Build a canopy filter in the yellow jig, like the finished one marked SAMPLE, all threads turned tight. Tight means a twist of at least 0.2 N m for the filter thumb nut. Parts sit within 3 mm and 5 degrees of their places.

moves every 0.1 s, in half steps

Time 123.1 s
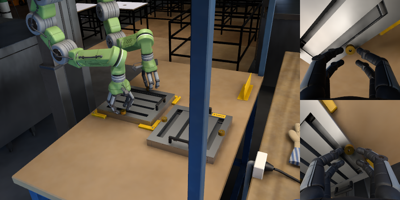C530 R463662520496600506418500443032t518476646i518524647m482523647r482477646e399603557 L497662574507600504450500587032t519524647i518476647m482477647r482523647e450619633

R489504488500374500500t500504500i500495500m500495500r500505500e500474500 L486504515500374500500t500494500i500505500m500505500r500494500
R489508488500386500500t500504500i500495500m500495500 L484508512500386500500t500494500i500505500m500505500
R493502492502428499500t500504500i500495500m500495500r500505500 L490504506499430498500t500495500i500505500m500505500r500494500
Rt501500500i500498500m500498500r500502500 L497500503500474500500t500499500i500505500m500504500
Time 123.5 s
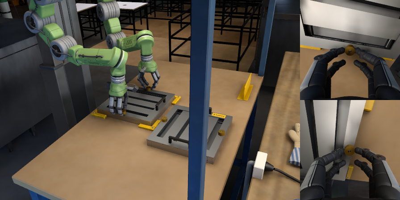C530 R461663518493600502478501402023t518480646i518519647m482518647r482481646e400599557 L495663577503600507405501530022t519518647i518480647m482482647r482518647e450619633

R498498501499496498500t500503499i500495498m500495498r500504498 L498498501t500496498i500505498m500504498r500496498
R500500503499512498500t500506498i500490496m500491497r500508497 L500500500500512500500t500492497i500509497m500508497r500492497
R502500509500556500500t500509497i500487495m500488495r500511496 L506500498500556500500t500489495i500512495m500510495r500490495
R506498513500600500500 L510498494500598500500r500491496
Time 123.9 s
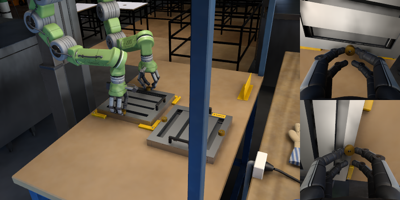C530 R461663518493600503465501406020t518481646i518517646m482510644r482489644e399600557 L495663576503600507410500543020t519517647i518482647m482490644r482510644e450619633

R510498515498620501500t500509497i500487496m500494498r500507498 L512498489500620500500t500489496i500514495m500506498r500493498
R513498512500624500500 L509498486500626500500
R515498508500626500500 L507498483500628500500r500497499
R517498504500628500500t500509497i500486495 L501498483500626500500
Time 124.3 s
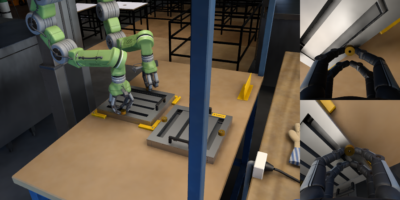C530 R464663521498600507406500466019t518482646i518517646m482506643r482493643e399604557 L498663574507600502475500597019t519517647i518482646m482493643r482506643e450618633

R517498501500628500500 L498498483500626500500
R516498497500626500500 L494498484500626500500
R513498491500626500500 L490498485500626500500
R512498489498626501500 L487498488500626500500t500490497i500512496m500502500r500499500
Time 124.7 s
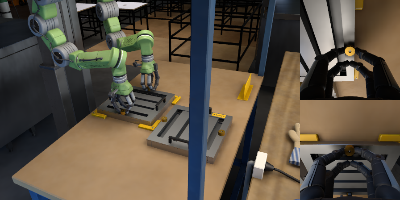C530 R467663521503600507410500543019t518482646i518517646m482506643r482493643e399608557 L497663570507600496551500586019t519517647i518482646m482493643r482506643e450618634

R509498486498626501500 L484498490500626500500
R507498483500626500500 L482498495500624500500
R501498480500628500500 L480498499500626500500t500491497i500511496m500501499r500499499
R497498481500626500500 L480498502500626500500t499493497i500510497m500499500r500501500
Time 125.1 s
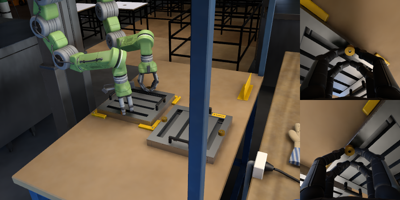C530 R470663518507600502477499597019t518482646i518517646m482506643r482493643e400611557 L494663568501600493599500515019t519517647i518482647m482493644r482507644e450617634

R493498483498626501500 L481498506500626500500t499494498i500508498m500497501r500502501
R488498484498626501500 L482498510500626500500i500507498m500497501r500503501
R485498486500626503500 L485498513500626500500t500494498
R482498489501626502500 L486498518502626499500i500508497
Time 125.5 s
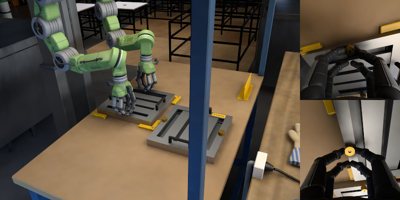C530 R469663514505600495570500571019t518482646i518518647m482506643r482493643e400614557 L490663569494600495565500424020t518517647i518481647m482490644r482509644e450616634

R481498493500626500500i499486495 L490498519500628497500
R479498497498626501500i499486495 L493498519500626500500t500493498i500509497m500501500r500499500
R479498500500626503500i499486495 L499498520500626500500t500492497i500509497m500502499r500498499e502492499
R480498504501626502500i498486495 L503498519500626500500i500510497r500497499e502494499
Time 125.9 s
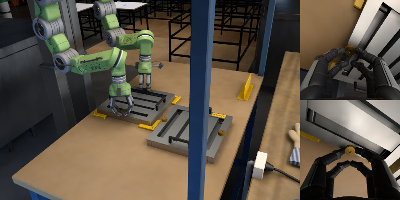C530 R465663512500600493599500490019t518483646i518518647m482506643r482493643e400615556 L489663573493600501482500402020t518517647i518481647m482490644r482509644e449614634

R481498509500626500500i498485494 L507498517500628500500r500498499
R484498512498626501500t500506498i499490496m500498499r500502499 L510498515502626499500t500495498i500507498r500499500
R486498515500626503500t500502499i500497499m500499500r500501500 L513498512500626500500t500499499i500502499m500499500r500501500
R490498516500614500500t500499500i500501500m500501500r500499500 L514498509500614500500t500501500i500499500r500502500
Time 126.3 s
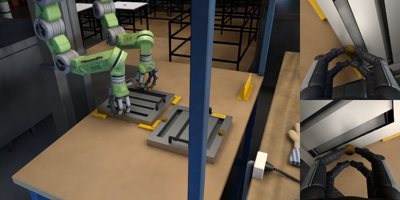C530 R461663514494600496554500416020t518482646i518518647m482506643r482493643e401617556 L491663576497600507412500453021t518518647i518481647m482491643r482508644e449611634

R494498511500572500500t500499500i500501500m500502500r500498500 L508498506500572500500t500501500i500499500m500498501r500503501
Rt500498500i500502500m500502500r500498500 L503498503499528498500t500502500i500498500m500497501r500503501
R498498501500504500500t500498500i500502500m500503500r500497500 Lt500502500i500497500m500496501r500504501
Rt500495500i500505500m500509501r500491501 Lt500506500i500494500m500491501r500509501
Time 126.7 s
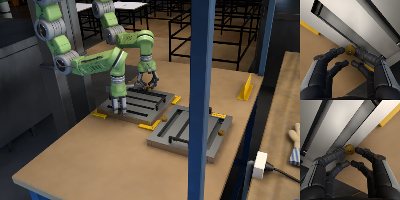C530 R461663516493600498525500403025t518479646i518520647m482509643r482491643e401617556 L493663577499600507401500484026t519520647i518479647m482489644r482511644e449610635

Rt500496500i500504500m500512502r500489502 Lt500504500i500496500m500490502r500510502
Rt500498500i500502500m500511503r500489503 Li500499500m500491502r500509502
R500498500500494500500m500508502 L498498501500494500500t500500499m500494501r500506501
R502496496500454500500r500496501 L493498498500454500500
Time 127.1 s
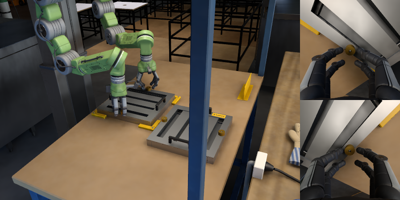C530 R461663516493600498526500403032t518476647i518524647m482521646r482479646e401617556 L493663577499600507402500482033t519524647i518476647m482479646r482521646e449610635

R506494492500408500500m500503501 L487496498500408500500r500502500
R509494489500380500500r500498500 L483494493500382500500
R512494489500376500500e498486501 L486492491500376500500r500501500
R515494492502376499500 L488494486500374500500
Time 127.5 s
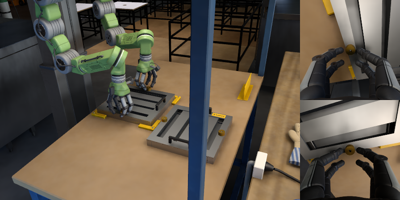C530 R463662513496600494585500447032t518476647i518524647m482523646r482477646e401615556 L490662575495600505439500420032t519524646i518476647m482477646r482523646e449612634

R516496497502374499500 L492496485498374501500
R514500501499374498500 L497500484498374501500
R517498504499374498500 L501498483500374500500
R514498509500374500500 L504498483500374500500
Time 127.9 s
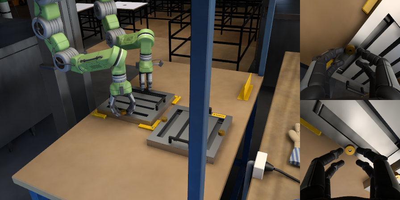C530 R466662513502600493598500522032t518476647i518524647m482523647r482476646e400614556 L489662572493600499514500401032t519524646i518476647m482477646r482523646e450614634

R512498511500374500500 L507498486499374498500
R510498515500376497500 L511500491499374498500
R507498517500374497500 L512498492500374500500
R503498519499374498500 L514500495498374501500
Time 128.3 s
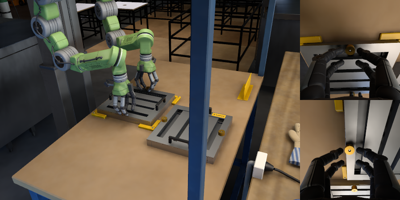C530 R469661516507600498533499594032t518476647i518524647m482523647r482476646e400612557 L492662569497600494591500458032t519524646i518476647m482477646r482523646e450616634

R500498518500374500500 L517498498498372501500
R496500520500374500500 L517500504500372500500
R492498518500374500500e500480500 L517498507500374500500e500504497
R488500516500374500500e498478501 L512500511500374500500e502508499
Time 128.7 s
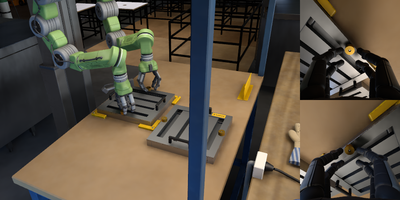C530 R469662519506600504457500590032t518476647i518524647m482523647r482476646e400609557 L495662569503600493593500535032t519524646i518476647m482477646r482523646e450617634

R485498513500374500500 L511498512500374500500
R482498510502374499500 L509498516500374500500
R483498507500374497500 L506498519499374498500
R483500502499374498500 L502500520499374498500
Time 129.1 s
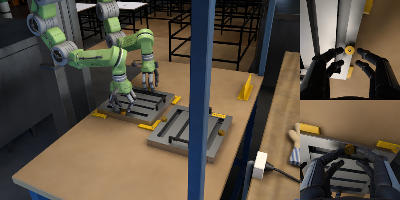C530 R466661521502600508403500523032t518476647i518524647m482523647r482476646e400605557 L498662571507600498531500595032t519524646i518476647m482477646r482523646e450618634

R482500497499374498500 L497500518500374500500
R482500495500374500500 L493502517498374501500
R483504493500374500500t500502500i500497499m500498500r500501500 L490504516500374500500t500498500i500503499m500501500r500498500
R488506489500374500500t500505500i500494499m500495500r500504500 L486506515500374500500t500496500i500506499m500504500r500496500
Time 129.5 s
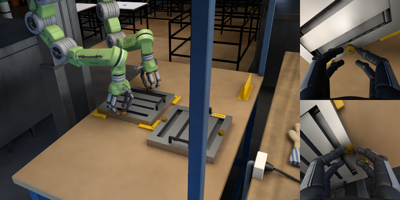C530 R463662520496600506421500438031t518476647i518524647m482523647r482476646e399602557 L497662575506600504445500583032t519524646i518476647m482477646r482523646e450619633

R491506487500378500500i500494500 L485506513500380500500t500496500i500505500r500496500
R494502490500418500500t500505500m500495500r500504500 L490504506499420498500t500496500i500504500m500504500r500496500
R496500498500466500500t500505500i500496500m500495500r500504500 L494502502500466500500t500496500i500499500m500504500r500496500
Rt501500500i500500499r500504500 Lt500496500m500504500r500496500
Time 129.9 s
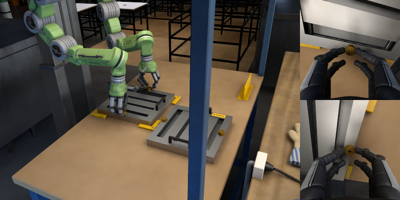C530 R461663518493600502480500402021t518481647i518519647m482517647r482481646e400599557 L495663577503600507404500528023t519519647i518481647m482482646r482518646e450619633

R500500503500506500500t500501499i500498499m500499499r500500501 L500498503500506500500t500498499i500505499m500502499r500497499
R502500506500546500500t500504498i500492497m500495498r500504498 L504498499500546500500t500495497i500510497m500506497r500493497
R505498512500592500500t500509497i500487496m500491496r500509496 L512498495500592500500t500492496i500515495m500510495r500489495
R509498516500618500500t500510497i500485495m500489496r500512495 L512500489500618500500t500492497m500509497
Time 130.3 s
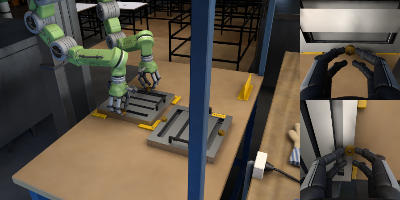C530 R462663519493600504451500413020t518482646i518518646m482512645r482486645e400601557 L496663576504600506417500556020t519518646i518482646m482488644r482511644e450619633

R512498514500626500500r500508497 L511498488500626500500t500492497r500494498
R515498511500628500500 L507498486500628500500i500513496r500498500
R515498508498626501500 L502498485500626500500
R515498502498626501500 L497498484500626500500
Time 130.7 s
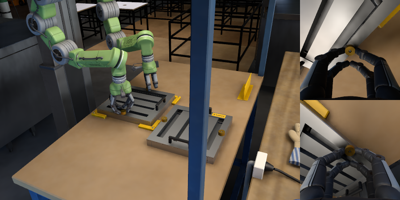C530 R465663521499600508401500484019t518482647i518518646m482506642r482492642e400605557 L498663573508600501492500600020t519518646i518482646m482493643r482507643e450618634

R516498500500626500500 L494498484500626500500
R514498495500626500500 L491498487500626500500
R513498491500626500500 L488498489500626500500
R511498488498626501500 L485498492500626500500
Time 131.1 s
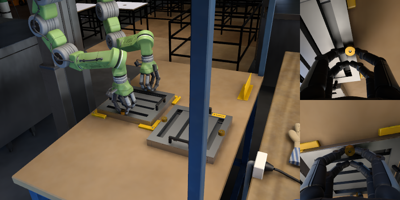C530 R468663520505600506426500567019t518482647i518518646m482506642r482492642e400609557 L497663569505600495573500568020t519518646i518482646m482493643r482507643e450618634

R507498486498626501500 L482498495500626500500
R504498486500626500500 L482498500500626500500
R500498484500626500500 L481498503502626499500
R497498484500626500500 L483498507502626499500
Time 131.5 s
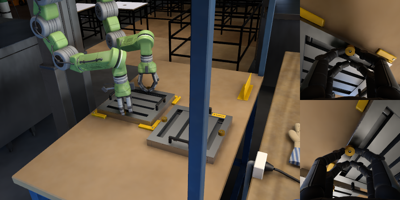C530 R470663517508600501495500600019t518482647i518518646m482506642r482492642e400612557 L493663568500600493600500497020t519518646i518482646m482493643r482507643e450617634

R492498485498628501500 L484498512500626500500
R488498486498626501500 L486498515500626500500
R486498491500626500500 L489498518500626500500
R483498493500626500500 L492498518502626499500e502496499
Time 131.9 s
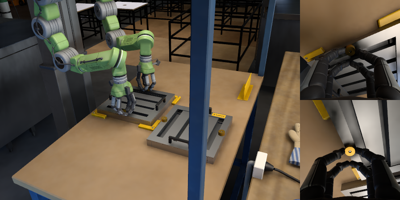C530 R468663513505600494582500557019t518483647i518518647m482506642r482492642e400614557 L490663570494600496550500413020t519518646i518482646m482493643r482507643e449615634

R482498497501626502500e503500497 L496498520502626499500e502498499
R482498500501626502500e503500497 L502498520500626500500e500494500
R481498503500626500500e503500497 L504498520500626500500e502494499
R483498507500626500500 L507498517500626500500
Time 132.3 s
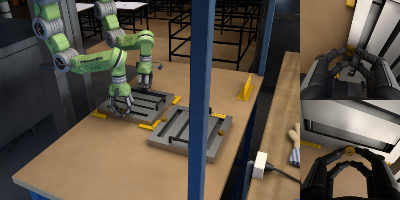C530 R465663513499600493598500482019t518483647i518518647m482506642r482492642e400615556 L489663574493600502474500403020t519518646i518483646m482493643r482507643e449615634

R484498512500626500500t500508497i500488496r500501500e503506497 L510498515500626500500t500493498i500510496e498482501
R486498515500626500500t500503499i500495499m500499500 L513498512500626500500t500497500i500504499m500501500r500499500
R490498516500620500500t500499500i500501500m500501500r500499500 L514498509499620498500t500501500i500499500m500499500r500501500
R494498511501580502500t500499500i500501500r500499500 L510498505499582498500
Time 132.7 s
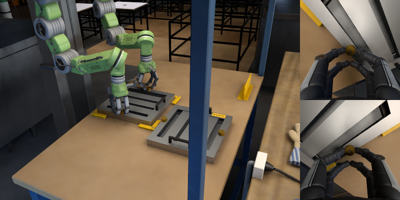C530 R461663515494600497539500408021t518482647i518519647m482506643r482492643e400616556 L492663577498600507405500469021t519519647i518482647m482492643r482507643e449611635

R497498505501534502500t500498500i500502500m500502500r500498500 L503498503t500502499i500498500m500498500r500502500
Rt500498500i500502500m500503500r500497500 L500498503500506500500t500502499i500498499m500497500r500503500
Rt500495500i500505500m500508501r500493501 Lt500503500i500497500m500496501r500504501
Ri500503499m500512502r500491502 Li500497500m500496501r500504501
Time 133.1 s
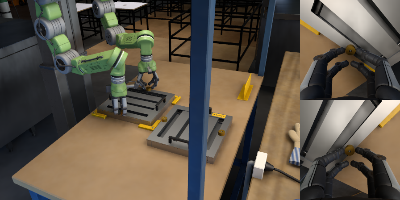C530 R461663516493600499524501403027t518479647i518522647m482510643r482488643e401616556 L493663577499600507401500484027t519522646i518479646m482489643r482510643e449611635

Rt500498500m500512503r500490503 Lt500501500m500491502r500509502
Rm500509503r500492503 Lt500500501i500498500m500491502r500510502
R500498497500470500500 L494498500500472500500m500491502r500509502
R502494493499426498500m500503501r500497501 L487496498500426500500t500500501m500494502r500506502
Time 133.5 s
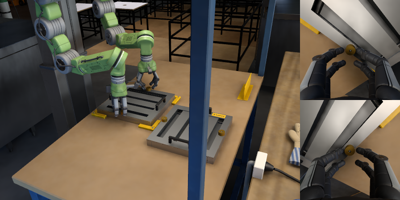C530 R461663515493600498531501405031t518476647i518523646m482522646r482478646e401616556 L493663577498600507403500477030t519523647i518477646m482480645r482519645e449611635

R506492489499396498500 L483494493500394500500r500504501
R509492489500384500500 L484492490500382500500
R512494492500384500500 L489492488500382500500
R513496494500384500500 L491496487500382500500m500499500
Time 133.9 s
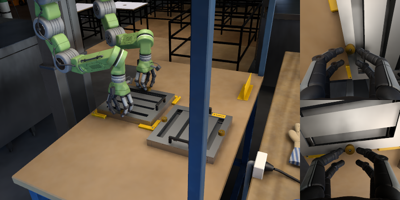C530 R463662513497600494589500454031t518476647i518523646m482523646r482477646e401615556 L490662575494600504448500415031t519523647i518477646m482477646r482523646e449613634

R514498498500384500500 L494498487500382500500
R515498502499384498500 L498500486500382500500
R514500507500384497500 L501500486497382500500
R514498507502382499500 L504498486499380498500
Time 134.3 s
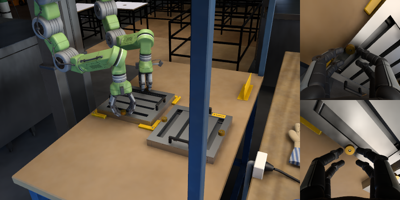C530 R466662513502600493597500525031t518476647i518523646m482523646r482477646e400614557 L489662572493600499519500402031t519523647i518477646m482477646r482523646e450615634

R511498509500382500500 L508498488500380500500
R511498512499384498500 L511498488498382501500
R506500516499384498500 L513500491498382501500
R503500519500384500500 L514500495500382500500
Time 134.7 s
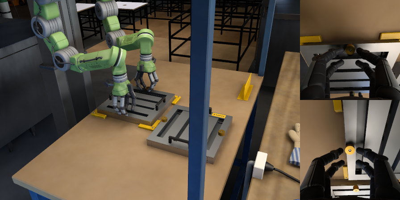C530 R469662515507600497547500588031t518476647i518523646m482523646r482477646e400612557 L491662569496600493586500449031t519523647i518477646m482476646r482523646e450617634

R500498518500384500500 L516498500500382500500
R497498518500382500500 L514498504499382498500
R493498517502384499500 L514498507499382498500
R492498515502384499500 L512498508500380500500
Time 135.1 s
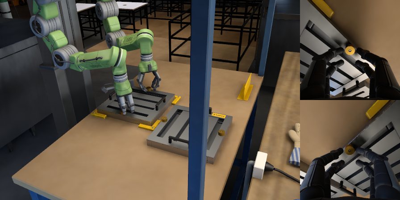C530 R469662518507600503466500594031t518476647i518523646m482523646r482477646e400610557 L495662569503600493596499529031t519523647i518477646m482476646r482523646e449617634

R488498513499384498500 L512498511500380500500
R486498512499382498500 L509500513500382500500
R484500509500382500500 L506500516498382501500
R484500506500384500500 L505498517497382500500
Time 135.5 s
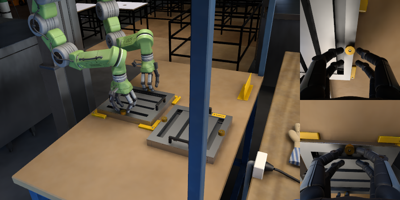C530 R466662521502600507404500529031t518476647i518523646m482523646r482477646e400607557 L497662571507600498531500595031t519523647i518477646m482476646r482523646e450618634

R481500503500384500500 L500500518500382500500
R482502500500382500500t500502499e498466501 L496504520500382500500t500499499e502502496
R485506495502382499500t500506499i500496500m500495500r500505500 L493506517500382500500t500494499i500505500m500505500r500496500e502510499
R485506492502384499500 L489506515500382500500t500495500
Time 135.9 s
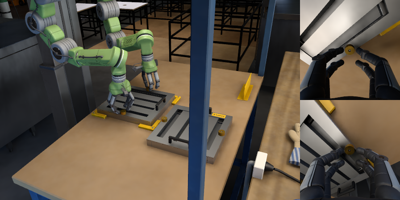C530 R463662521496600507415500448028t518478646i518523646m482522646r482478647e400602557 L497662575507600504450500587028t519521646i518477646m482477646r482523646e450619634

R489504494499414498500t500504500r500505500 L491504511500412500500t500496500
R495500497499456498500t500499500i500496500m500495500r500505500 L495500507500456500500t500496500i500505500m500505500r500496500
Ri500496500 L497500503t500501500i500501500m500504500r500496500
R498500501500500500500t500501500i500500501m500499500r500501500 L498500501t500501500
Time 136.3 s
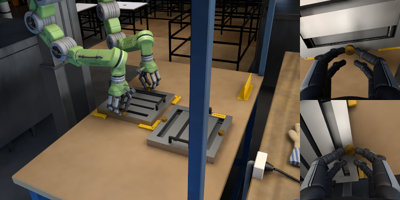C530 R462663520494600505441500419023t518480646i518519646m482517646r482483647e399601557 L496663576505600506420500560022t519518647i518480647m482482646r482518646e450619633

R501500504500532500500t500505499i500496498m500496498r500504498 L503500497500532500500t500497499i500505498m500503499r500498499
R508498509500580500500t500509497i500491496m500491496r500509496 L508500493500580500500t500492497i500510496m500507497r500494497
R514498509500614500500t500509497i500487495m500489495r500511495 L506500489500614500500t500489496i500515495m500511495r500490496
R515498508500624500500i500489496m500492497 L504500486500624500500
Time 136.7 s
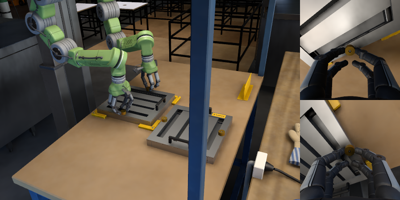C530 R463663521496600506417500445020t518482646i518518646m482511644r482489644e399603557 L497663575506600504446500584020t519517646i518482646m482488645r482513644e450619634

R517498504500626500500t501509497i500488496 L501498483500626500500
R516498500498626501500 L497498484500626500500t500491497
R514498495498626501500m500497499e502512499 L492498485500626500500m500501500
R515498492500626500500e502512499 L490498485500626500500
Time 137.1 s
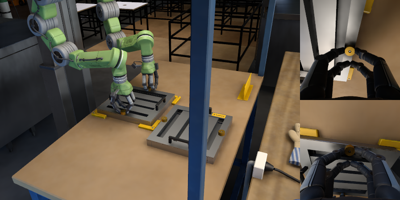C530 R467663521503600507409500541019t518482646i518517646m482507643r482493642e399607557 L497663571507600497542500591019t519517646i518482646m482494642r482508643e450618634

R511498488500626500500e502514499 L487498488500626500500
R507498486500626500500e502516499 L482498492499626498500
R502498485500628500500e502512499 L480498496499626498500
R500498484500628500500 L480498499500626500500
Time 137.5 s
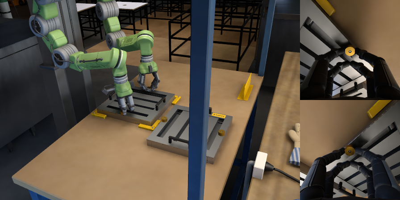C530 R470663519507600503464500593019t518482646i518518646m482507642r482493642e399610557 L495663568503600493594500534019t519517646i518482646m482494642r482508643e449618634

R497498484498626501500 L481500503502624499500
R492498485500626503500 L481498509502626499500
R488498486501626502500 L482498510500626500500
R485498489500626500500 L485498513500626500500
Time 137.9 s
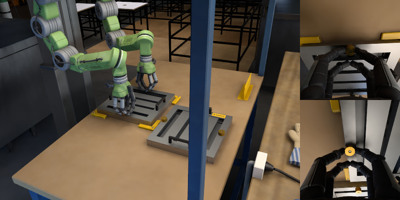C530 R469663515506600497551500586019t518482646i518518646m482507642r482493642e400612557 L491663569497600494585499448019t519517647i518483646m482494642r482508643e449616634

R485498492498626501500 L489498518500626500500
R482498495498626501500 L492500518502626499500
R482498497500626500500 L496500520502626499500
R480498502500626500500 L499498520500626500500
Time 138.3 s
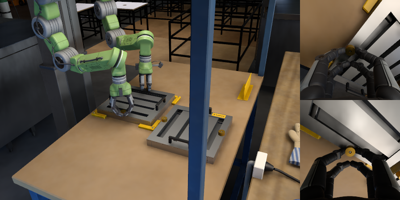C530 R465663513500600493600500503019t519483646i518518646m482507642r482493642e400614557 L489663572494600500502500400019t519518647i518483646m482494642r482508643e449614634

R481498503500626500500 L503498519500628500500
R484498509500626500500r500503500 L505500517501628502500i501511496
R485498513500626500500t500504499i500494498m500499500r500501500 L506498516502626499500t499495499i500506498m500501500r500499500
R486498515501626502500t500501500i500500501m500501500r500500499 L509500513500626500500t500501500i500501500m500499500r500501500
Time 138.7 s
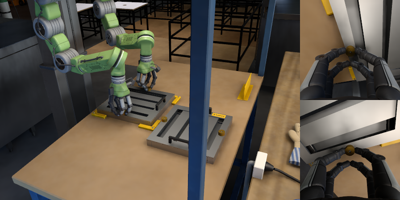C530 R462663514495600495565500424019t518482646i518518646m482507643r482493643e400615556 L491663575496600505423500436019t520518647i518483646m482494643r482508643e449612634

Rt500499500i500502500r500499499 L504500510500572500500i500499500
R500500500500490500500i500502500m500502500r500498500 L497500503500490500500t500502500i500499500m500498500r500502500
R508500493499430498500t500498499i500502499m500502500r500497500 L492500497500430500500t500502500i500499500m500497500r500503500e502514496
R508500491500410500500t500497499i500503499m500504500r500496500 L491500492500410500500t500503499i500497499m500496500r500504500
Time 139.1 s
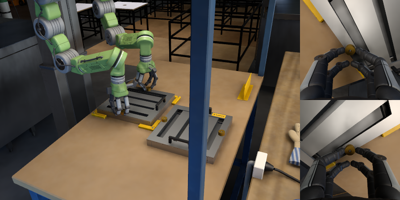C530 R461663515494600497550500414024t518481646i518521647m482508643r482492642e401616556 L491663577497600506413500450023t519520647i518481647m482492643r482509643e449612635

R508498493500408500500t500495500i500503500m500510502r500490502e498492501 L491498489500408500500t500504500i500496500m500490502r500509502
R508498493500408500500t500497501m500511503r500489504e498488501 L491496489500410500500t499503500m500489503r500510503
R506500498499430498500m500510503r500490504e498494501 L493498492500432500500t499501500m500490503r500509503
R503498500499466498500m500507502r500494502 L496500498500466500500m500493502r500506502
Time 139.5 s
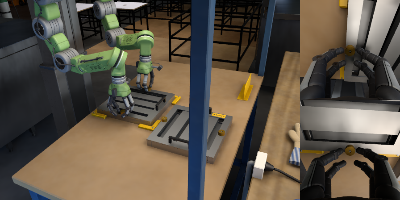C530 R464663513498600494594500465031t518476647i518523646m482519645r482481646e400614556 L489663574493600503464501407031t519524647i518477647m482481645r482519645e449614634

Rr500496501 Lr500504501
Lm500497501
hold
hold
Rm500501500
